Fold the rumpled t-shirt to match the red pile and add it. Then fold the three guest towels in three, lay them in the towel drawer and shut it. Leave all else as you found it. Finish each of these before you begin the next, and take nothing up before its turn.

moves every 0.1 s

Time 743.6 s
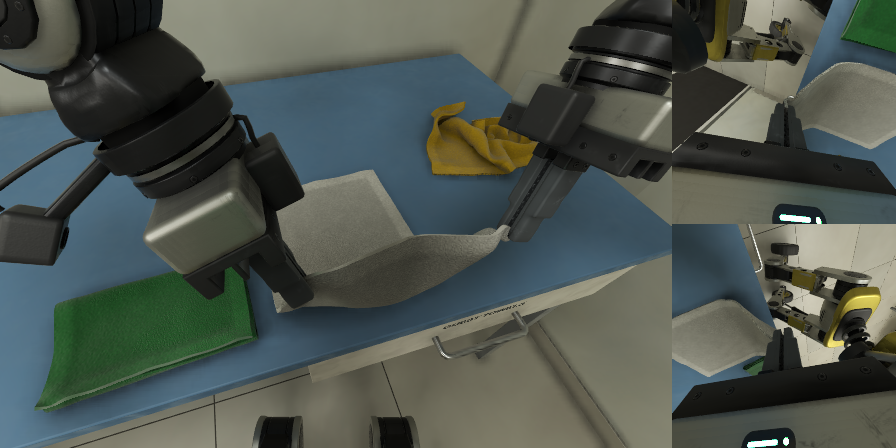C553 R542560292479592466529472409002e617518277 L494560277537591484470528591003e401503285 E500552

R499521499495497495500 L495521496494500502500
R498525500494498494500 L494525496492500502500
R498523501495498494500 L494523497492501502500
R496517509498497495500 L493517506495501503500
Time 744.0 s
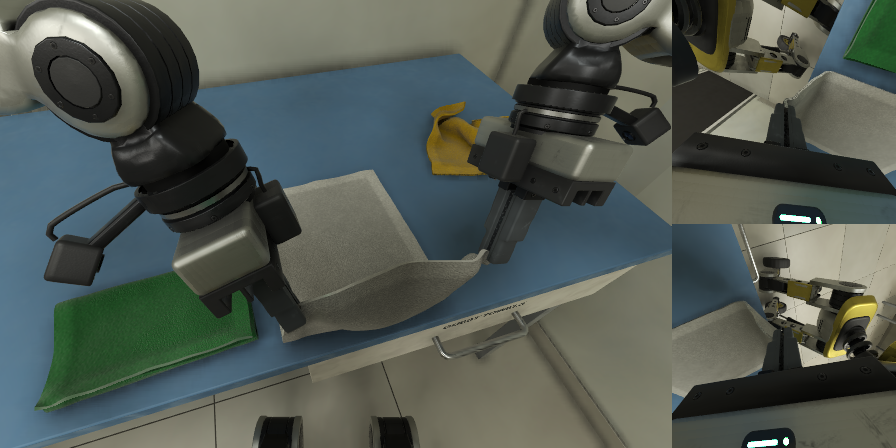C553 R541570293489590458530463412002e613521283 L491570275534590473470537588003e401510288 E500552

R494511519501497496500e482497518 L491511516498500504500
R492509522501497496500 L490509520499500504500
R492509523501497496500 L491509521498501504500e501503502
R492514525500497495500 L491514522497501503500e503505503
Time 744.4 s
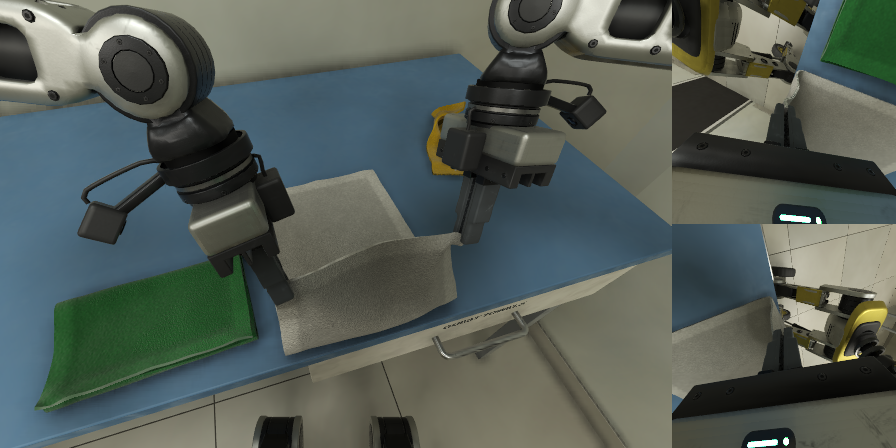C553 R538574303497591459532462413002e604521291 L487575284528591470469538587003e401512289 E500552

R492520527500498495500 L491519523496500503500
R492522527499498495500 L490522525496500503500
R492522526498497495500 L491522524496501502500
R493522523497498496500 L492522521496500501500
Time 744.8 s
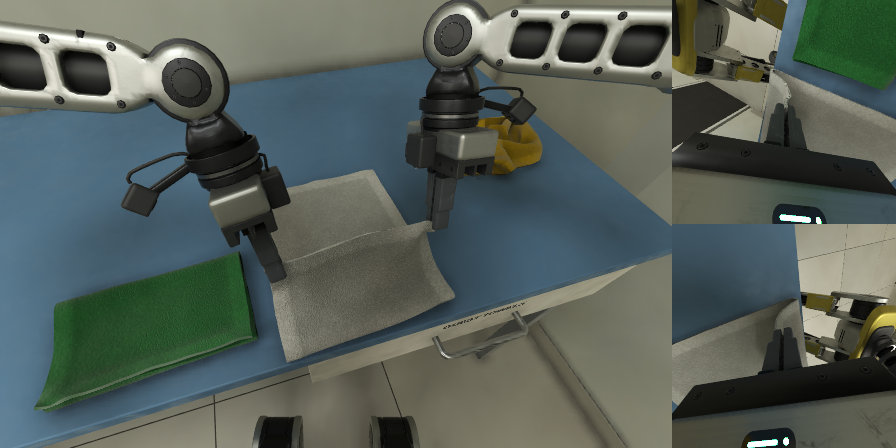C553 R534584314506590456532456416002e592525299 L482584295525590464468543584003e402518291 E500552

R494522519496499498500 L493522518495499499500
R495522518496499499500 L495522516495499498500
R495522517495499498500 L495522516495499498500
R495521514495500498500 L495520514495500498500
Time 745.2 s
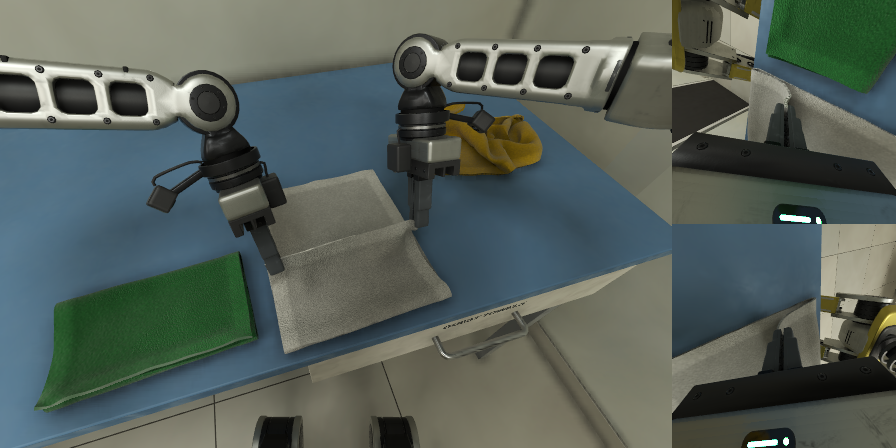C553 R531594322509586449532449420002e582531304 L480594302528586457468551580003e403526292 E500552

R496519511495500498500e479510506 L496519511495500498500
R497518510495500498500e477509506 L497518510495500498500e506512503
R497516509496500498500 L497517509495500499500e507510504
R499511505498500499500 L498510505e505506503
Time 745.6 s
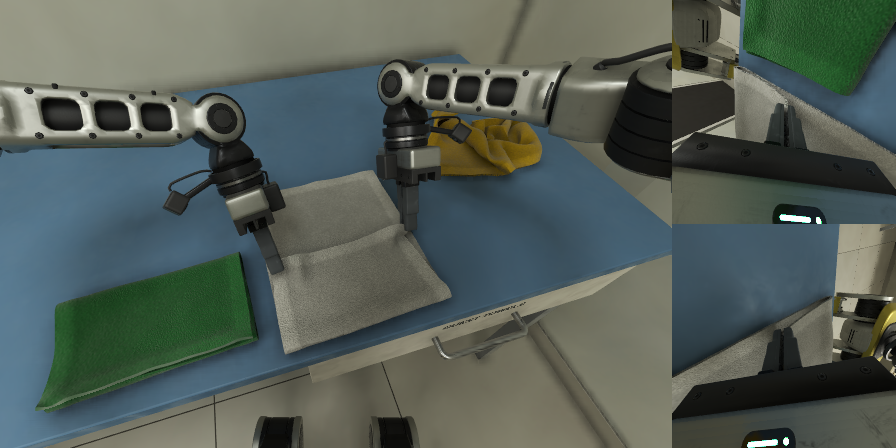C553 R530602326511582443530443424002e572536306 L478602306530581450470557576003e406532294 E500552

R500504502 L499504501e500501500
R500499500500500500500
hold
hold
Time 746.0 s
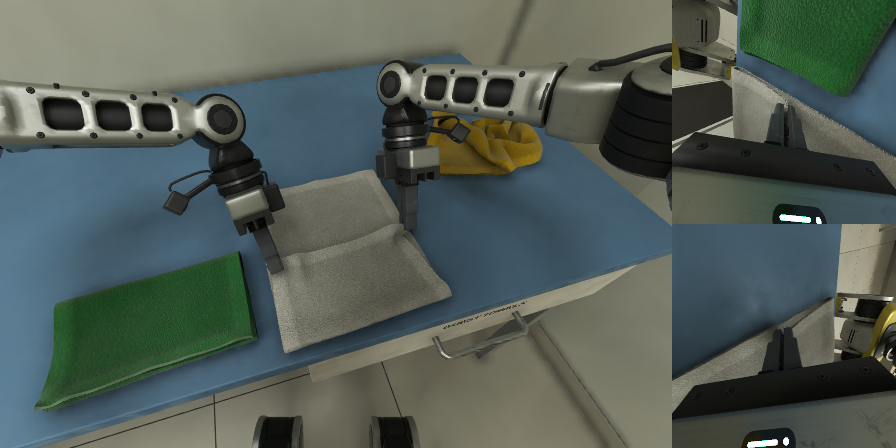C553 R530602326511582443530443424002e571537307 L478602306530582451470557576003e406532294 E500552

R502501501
R504501503 L499500501
R506501503
R505501503500500500510 L499500501500500499510
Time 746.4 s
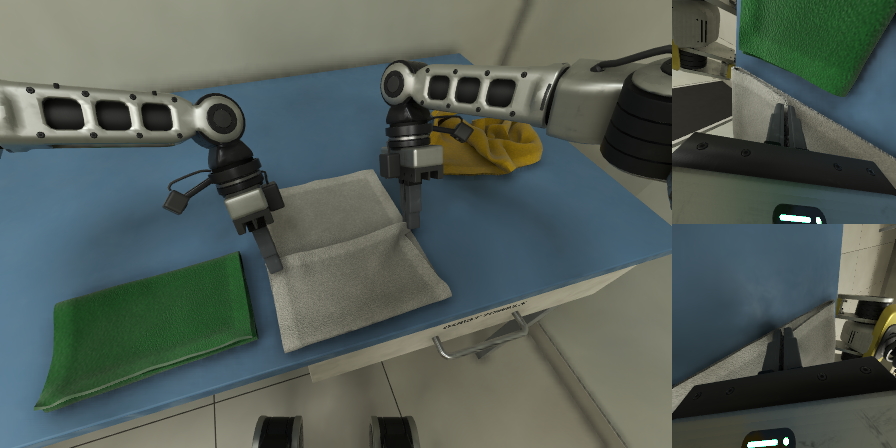C553 R532602327511582443530443424002e571537307 L478602306530582451470557576003e406532294 E500552

R502500503501500500507 L498500502501500500506
R500499504502500501511 L498499504502500501505
R499498504503500501500 L499499504503500501500
R498498505504500502500 L499499505504500501500
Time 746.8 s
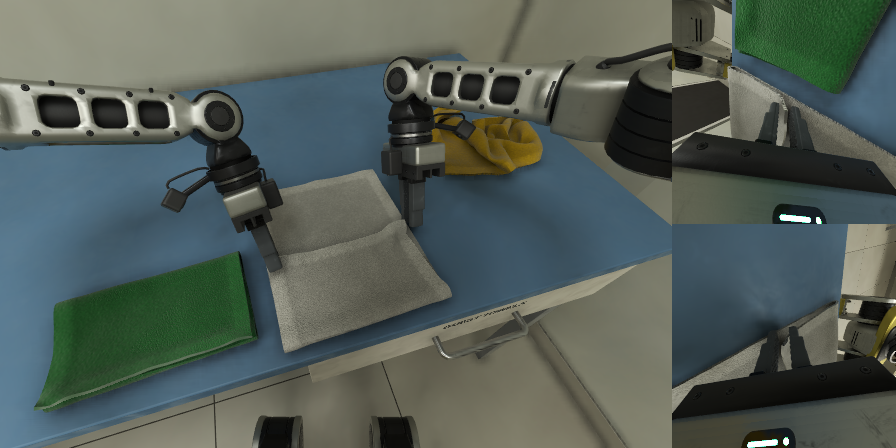C553 R532602329510584446531446422016e572536306 L477602308529584454469554578015e405532294 E500552

R496498509507501504500 L497497510508500502500
R494497512511502505500 L496496515512500503500
R493495513512502506500 L496496516513500503500
R492495515512502506505 L495496518513500503505
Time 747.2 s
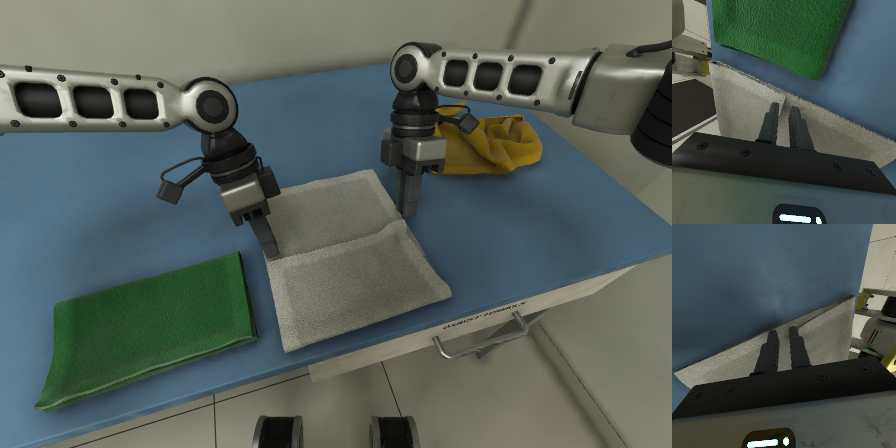C553 R529600334503591458532459415016e576534306 L475600313526591467468541586015e404528293 E500552

R488496523513501506500 L493496526514500503500
R484496530514501505504 L490496534514501504505e504488502
R482496533514501505500 L490496538514501505500
R481495534514501505505 L490495538515501505504
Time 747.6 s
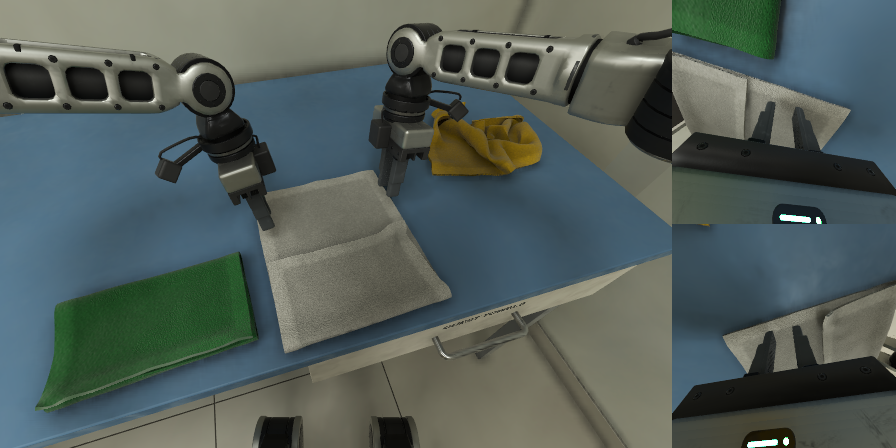C553 R521598347493598480533483407030e575533306 L471599329518598489467516593030e405524294 E500552

R482495534515501505500e488495504 L490495538515501505500
R483495532514501505500e489495503 L491495536513501504500
R490497519508500503500 L494497522508500503500
R497500506503500501500 L498499507503500501500
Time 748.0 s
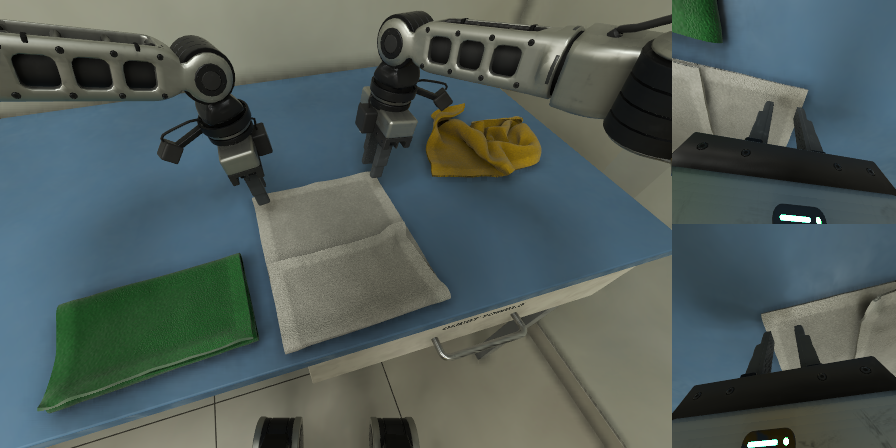C553 R516598358487599495533500406030e570532307 L467598341513599504467500594030e407522295 E500552

hold
hold
hold
hold
R498506505 L498506506
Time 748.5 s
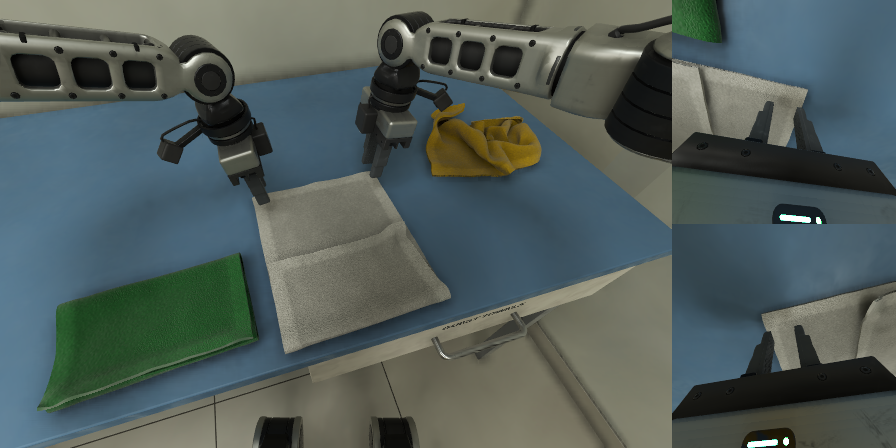C553 R515598358487599496533500406030e570532307 L467598342513599505467500594030e407522295 E500552

R496512511 L496512512
R494514513 L496515514
R494513512 L496513512
R497511507 L497511507
